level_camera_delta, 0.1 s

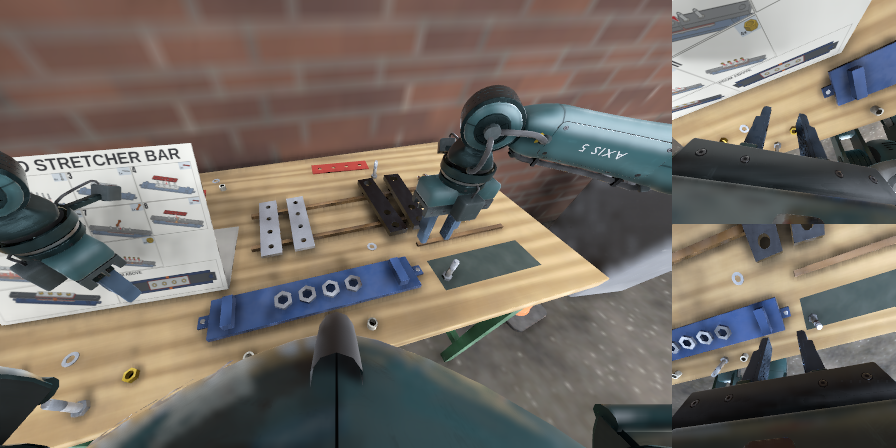R 185 315 280, 0 100 0, 98 0 19, 36. L -352 335 180, -1 100 0, 92 1 -40, 36. Base. Head 0 46. Camera 453, 0 72 70, 100 0 0

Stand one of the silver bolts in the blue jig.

R540523495499496499500 L551503519500512499500
